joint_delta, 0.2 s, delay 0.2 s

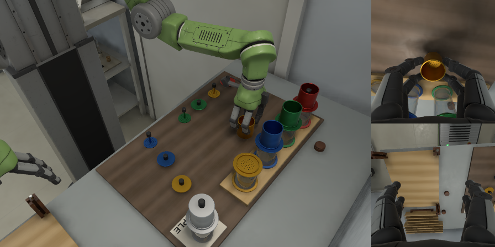R joints 22 -41 66 91 115 154 2, 343 -304 214, 0 0 -100, 0 100 0, 126, tips 18 -74 147, 18 74 147, -18 74 147, -18 -74 147. L joints 11 3 15 77 141 117 47, 476 272 57, 0 0 -100, -11 99 0, 37, tips 18 26 147, 18 -27 147, -18 -25 147, -18 24 147. Torso joints 847. Base. Camera 786 -260 702, -50 46 -73, 72 70 -5

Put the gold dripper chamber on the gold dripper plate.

L501481541528455578455482t500487496i500518494m500518494r500482494 B500500500
